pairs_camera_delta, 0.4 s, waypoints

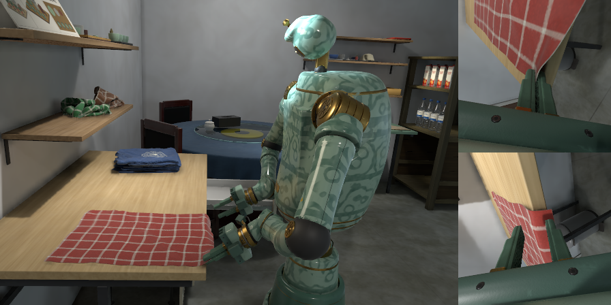R -39 227 1354, -90 42 8, 43 87 23, 31. L -63 318 1041, -85 51 12, 52 82 24, 2. Base. Camera 1397, 5 -96 -26

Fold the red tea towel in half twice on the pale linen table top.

R: position x=+1 y=+19 z=+7 rotation rx=+0.1 ry=-1.5 rz=+5.6 grip=+23 | L: position x=+0 y=+0 z=+0 rotation rx=+0.0 ry=+0.0 rz=-0.1 grip=-1 | base forward=+0 left=+0 turn_left=+0.0
